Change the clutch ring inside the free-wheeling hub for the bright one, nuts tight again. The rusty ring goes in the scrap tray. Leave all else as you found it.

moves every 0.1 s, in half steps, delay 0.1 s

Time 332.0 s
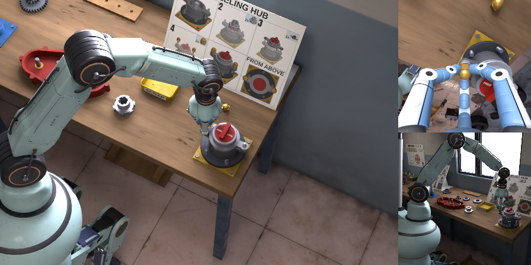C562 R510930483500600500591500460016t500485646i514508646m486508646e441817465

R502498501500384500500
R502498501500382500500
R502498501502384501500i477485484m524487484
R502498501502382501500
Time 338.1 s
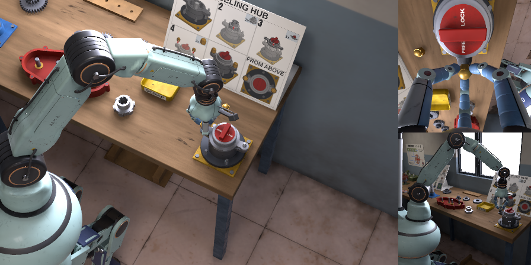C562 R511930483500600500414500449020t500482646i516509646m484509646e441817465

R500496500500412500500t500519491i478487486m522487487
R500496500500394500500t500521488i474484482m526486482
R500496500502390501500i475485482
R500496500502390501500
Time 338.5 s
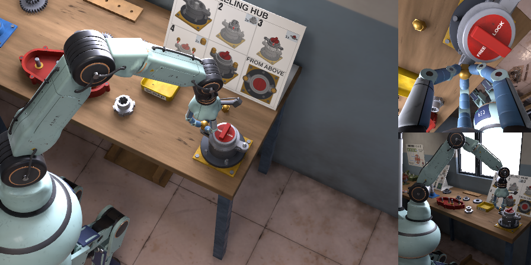C562 R511929483500600500462500407016t500484646i514509646m486508646e441817465

R500496500503390500500
R500496500501390498500
R500496500500390500500
R500496500502390501500
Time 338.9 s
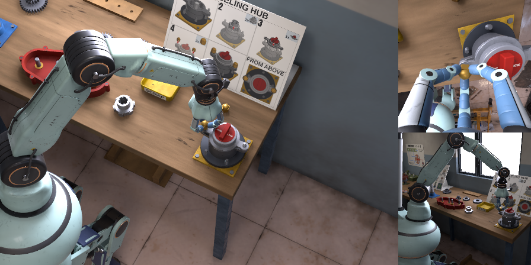C562 R511929483500600500543500410016t500485646i513509646m486508646e441817465

R500496500502390501500
R500496500500390500500
R502496501500390500500
R502496501502390501500
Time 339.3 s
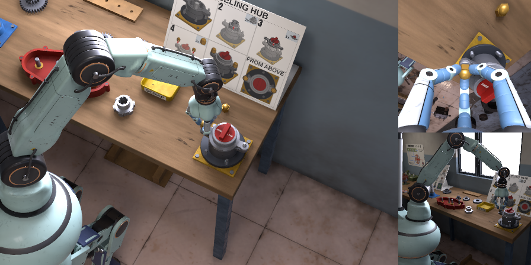C562 R510929483500600499596500471016t500485646i513509646m486508646e441817465

R502496501502390501500i477484483m526487483
R502496501502390501500
R502496501502390501500
R502496501502388501500
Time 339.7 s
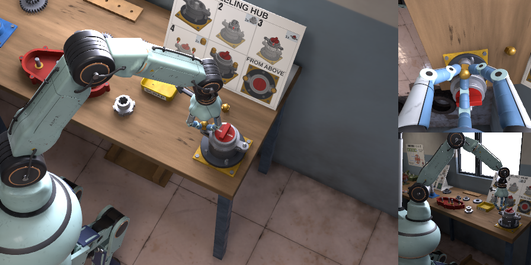C562 R511929483500600500586500550016t500484646i514508646m486508646e441817465

R500496500500390500500
R500496500501388498500
R499496502502390501500
R499496502502390501500
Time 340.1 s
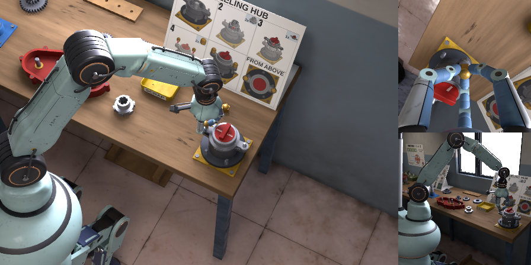C562 R511929483500600500521500598016t500484646i514508646m487508646e441816465

R500496500500390500500
R500496500500388500500
R500496500500390500500
R500494500502390501500
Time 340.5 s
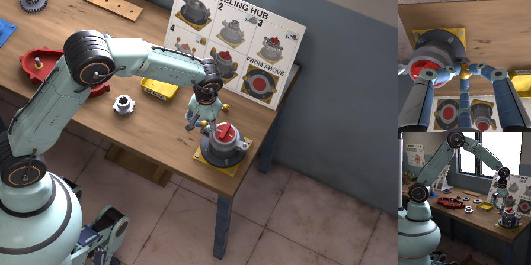C562 R511929483500600500442500582016t500484646i514508646m487508646e441817465

R500494500502388501500
R500492500500390500500
R500492500501398498500
R500494500500436500500i475486483m524487484
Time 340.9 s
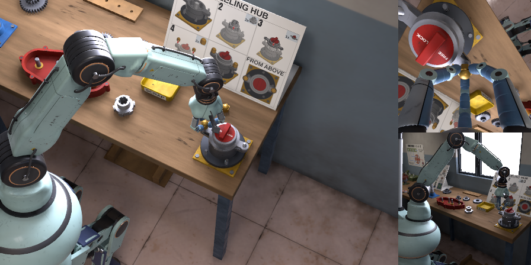C562 R511928483500600500401500513015t500484646i514508646m487508646e441816465

R500500500500478500500
hold
hold
R498496499
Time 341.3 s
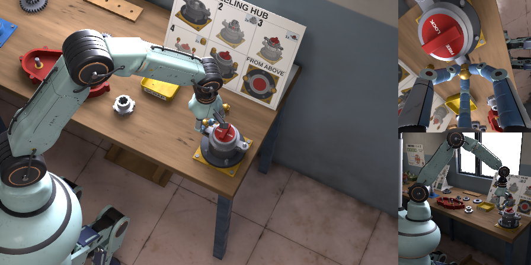C562 R511928483500600500400500494015t500484646i514508646m487509646e440816465

R500490500
R500478500
R499470504501502498500
R495474524509518484500
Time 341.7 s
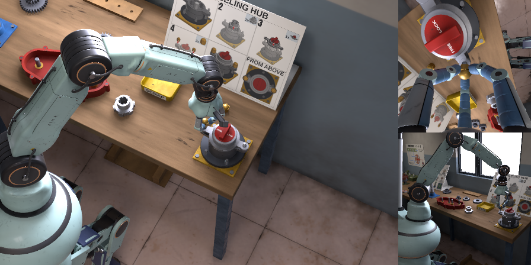C562 R511925483501600500400501494015t500484646i514508646m487508646e439815464

R491490550518536470500
R488520575522548472500
R489550586523554480500
R490574584522556493500
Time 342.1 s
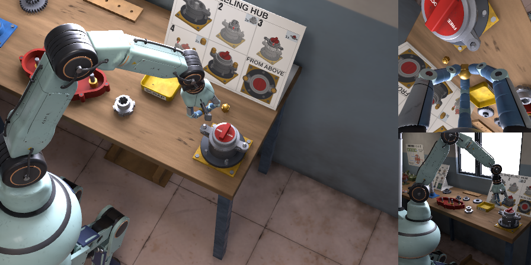C562 R509926496520598510404517524015t500484646i514508646m487509646e432811465

R492584573519558503500i474487482m524486483
R495582554512564516500
R498572536503568527500
R501554520491566535500
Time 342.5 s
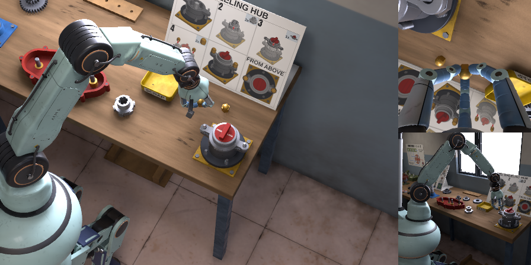C562 R508943510519598511424507565015t500484646i514508646m487508646e438819474

R503536508484556537500
R503518503489534525500
hold
hold
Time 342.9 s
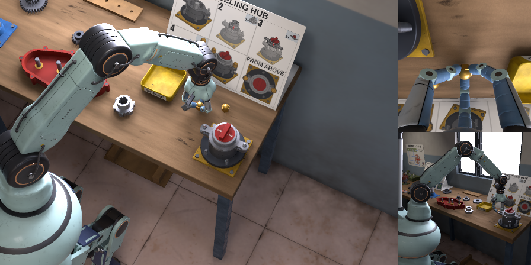C562 R508950512500600500450500586015t500484646i514508646m487508646e448831480

hold
R500510500
R500520500
R500520500
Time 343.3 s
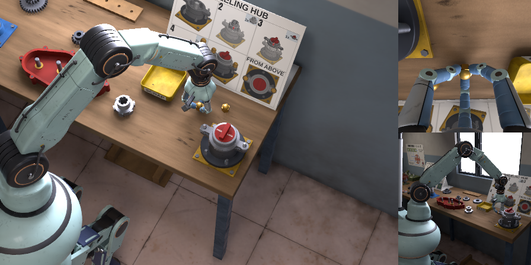C562 R507951511500600500449500586015t500484646i514508646m487508646e448831480

R500514500
R500508500
R500506500
hold
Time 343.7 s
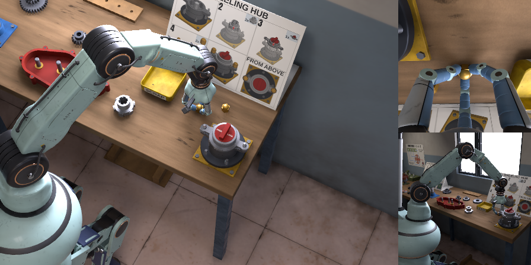C562 R507954511500600500449500586015t500484646i514508646m487508645e449833481

R500504500
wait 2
Rt500510495i486493493m513493493
R500502500t500499500i499500500m501500500
R500498500t500498500i502501500m498501500
R500494500t500496500i503502500m497502500
R500478500t500490500i509505500m491505500
R498460499501502498500t500477500i520512500m479511500
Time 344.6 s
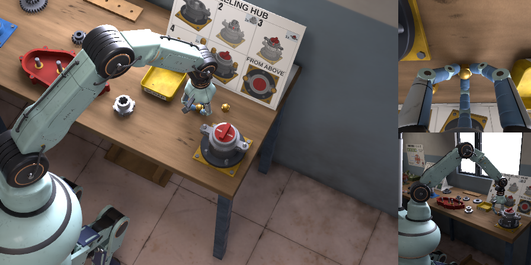C562 R507953511500600500449500586021t500481646i517510646m484510646e449833481

R498440496508508488500t500470500i527515500m473515500
R501422490514518478500t500477500i521512500m478512500
R508408473521536473500
R520404453522552474500m495503500
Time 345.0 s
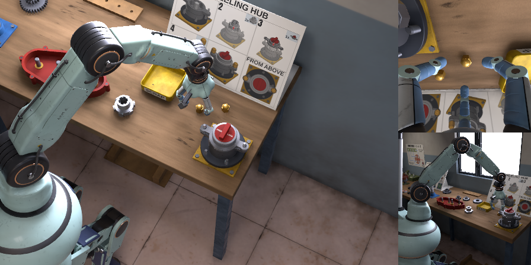C562 R508941511509599505455499589077t500453646i540523647m461523646e442823476

R531412434520560483500
R537424421515564495500
R545438412506568511500
R549454407499566526500
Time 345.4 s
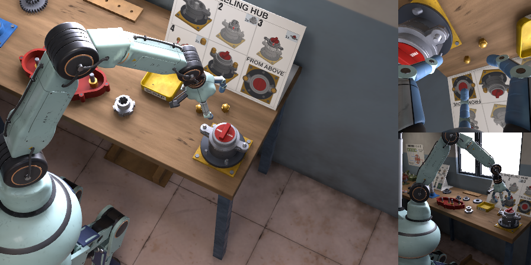C562 R514921497525596513496488599086t500449646i544525647m456526646e431811465

R552482407494564537500
R546514418490554542500
R529544448491534529500
R511562481
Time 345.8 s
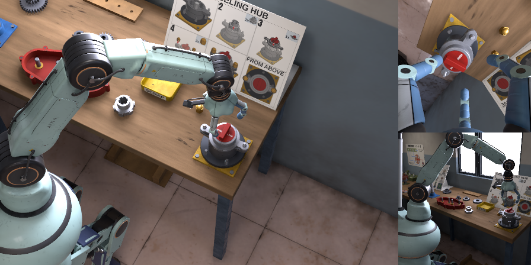C562 R524917478505600502543496590086t500449646i545526647m456526646e443817461

R500556500
R499546502
R500532500
R500522500
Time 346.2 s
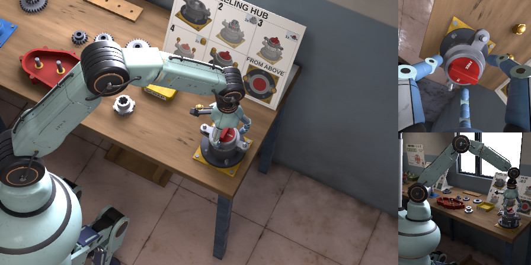C562 R525929476500600500548500588086t500449646i545526647m456526646e450823462

R499512502500500500500
hold
hold
hold
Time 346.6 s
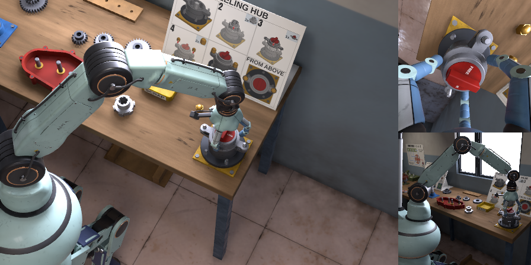C562 R525932476500600500548500588086t500449646i545526647m456526646e451824463

R501498498500502500500t500512500i490494500m510494500
R503500497
Rt500507500i494497500m506496500
R500500500500498500500t500505499i493496499m507496499
Rt500516496i480489494m520488494
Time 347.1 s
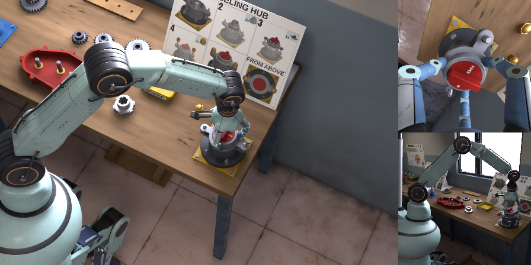C562 R525932475500600500548500588071t500457647i538522647m462522647e451824462

Rt500526492i468482487m532481487
R500494500t500527491i468481486m533481486
R500488500
R501478498t500526492
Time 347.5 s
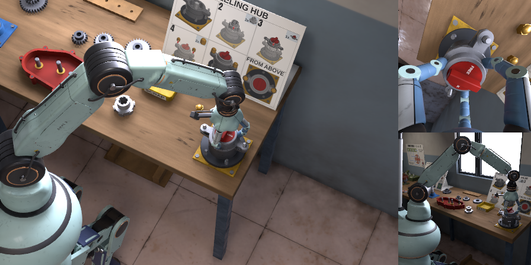C562 R525932475500600500548500588067t500458646i536521646m464521646e451824462

R501470498
R500460500
R499452502500500497500
R486444507503500487500
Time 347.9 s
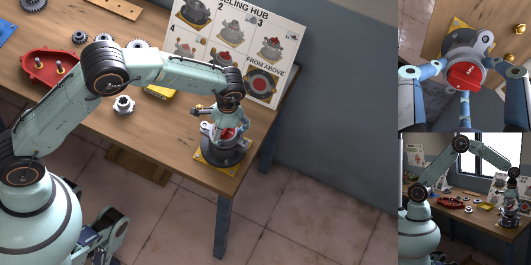C562 R525926475500600500548500588067t500458646i536521646m464522646e449822462

R467440514507502477500
R431458530512502471500
R401486543512500471500
R391510548509498484500i469482487m531479486
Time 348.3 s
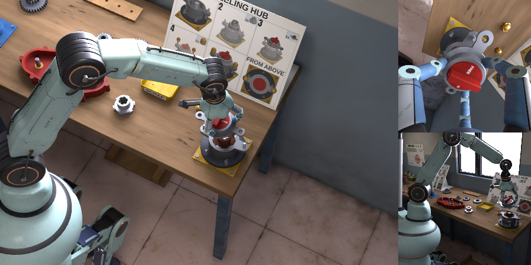C562 R518915479515599505548488587067t500458646i536521646m464522646e434810460

R393524550
R405542547498498514500
R412558546493498526500
R436580534488498532500
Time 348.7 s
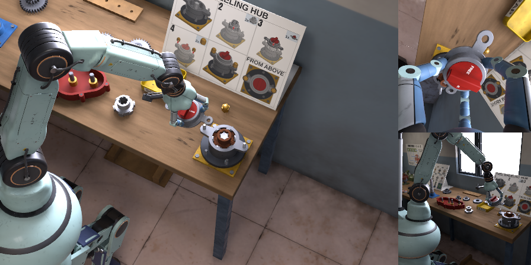C562 R496920489520598509546483587067t500458646i536521646m464521646e419804461

R459596523485500529500
R482592511491500519500
R495580503498500509500
R498558499
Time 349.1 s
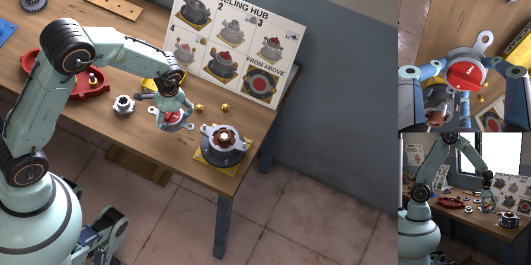C562 R485939495501600500547500588067t500458646i536521646m464521646e431812470

R500536500
R500516500
hold
hold
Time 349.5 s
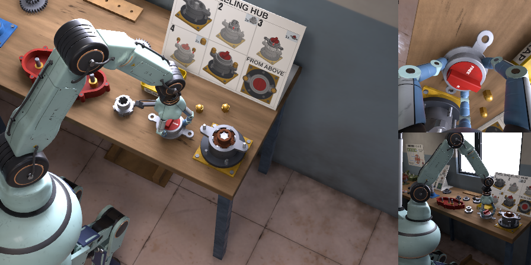C562 R485949495500600500547500588067t500458646i536521646m464521646e436817473

hold
R500508500
R500518500
R500518500
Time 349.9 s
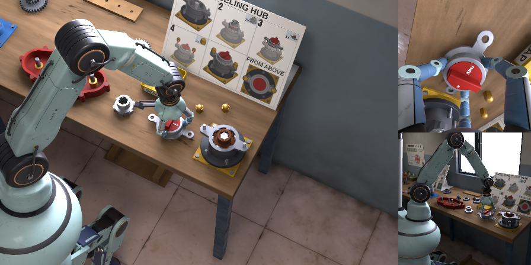C562 R485950495500600500547500588067t500458646i536521646m464521646e436817473

R500512500
R500508500
R500506500
hold
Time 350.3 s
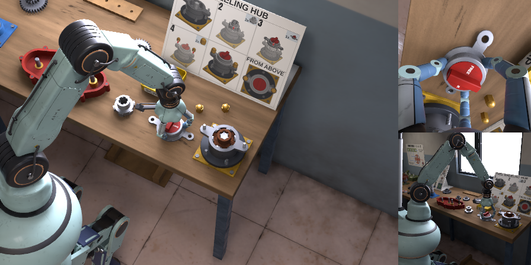C562 R485953495500600500547500588067t500458646i536521646m464521646e438819474

hold
Rt500513497i484490495m516489495
R500500500t500501500i499500500m500500501
R500498500t500498500i502501500m498501500
R500492500t500496500i503502500m497502500
R500478500t500492500i507504500m493504500
R501460498501500496500t500492500i507504500m493504500
